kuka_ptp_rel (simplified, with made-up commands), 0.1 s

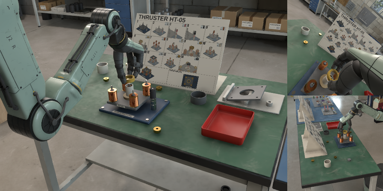R joints -16 2 120 0 -85 1, 542 152 128, 0 1 -100, 97 26 0, 38, tips 20 27 148, 31 84 150, 8 85 149, -13 51 67. Torso joints 718. Base. Camera -88 -589 565, 61 64 -47, 71 -71 -5

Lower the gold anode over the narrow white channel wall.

GRIP(23.5)
